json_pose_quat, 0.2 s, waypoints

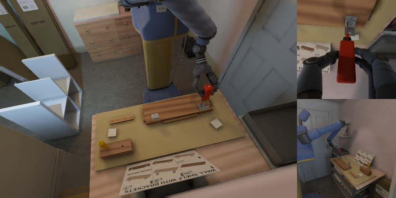R 696 76 214, 71 0 -71, 1 100 2, 35, tips 0 -29 175, 15 29 177, -15 30 177. Camera 1126 -333 914, -57 7 -82, 22 97 -7
{"arm": {"position": [0.696, 0.076, 0.214], "rotation": [0.383, 0.009, 0.924, 0.006], "gripper": 0.035, "thumb": [0.000, -0.029, 0.175], "index": [0.015, 0.029, 0.177], "middle": [-0.015, 0.030, 0.177]}}

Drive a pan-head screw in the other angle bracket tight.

{"arm": {"position": [0.696, 0.075, 0.210], "rotation": [0.382, 0.007, 0.924, 0.007], "gripper": 0.021, "thumb": [0.000, -0.001, 0.165], "index": [0.015, 0.006, 0.170], "middle": [-0.015, 0.007, 0.170]}}
